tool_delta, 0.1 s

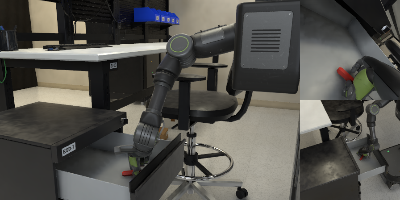R -60 470 886, -3 100 1, -24 -1 97, 15, tips 19 29 97, 20 71 98, 6 50 70, -12 46 64, -26 44 58. Camera 975, 0 22 97, 100 1 0

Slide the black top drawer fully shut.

R499499475500500501499t500499500i500500501m500500500r500500500l500500500
